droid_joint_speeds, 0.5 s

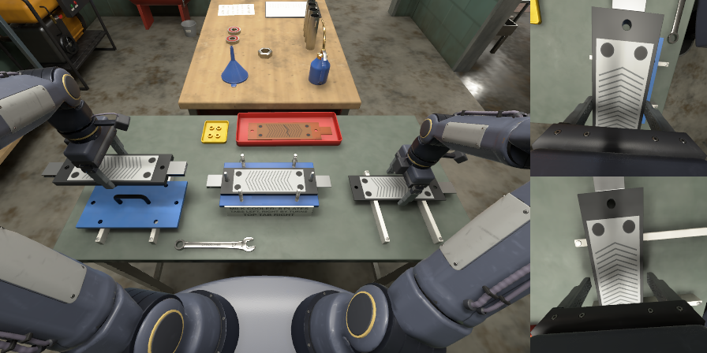R joints 20 23 -3 100 -22 51 -100, 426 -390 858, 0 0 -100, -100 0 0, 101. L joints -10 9 -28 98 -16 68 -103, 399 373 978, 0 0 -100, -100 0 0, 88. Torso joints 450. Base. Head 0 55. Camera 45 0 1452, 57 0 -82, 0 -100 0

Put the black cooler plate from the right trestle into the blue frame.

[0.00, 0.00, 0.00, -0.01, 0.00, 0.01, 0.00, 0.54, 0.00, 0.00, 0.00, 0.00, 0.00, 0.00, 0.00, 0.29, 0.000, 0.000, 0.000, 0.000, 0.00, 0.00]
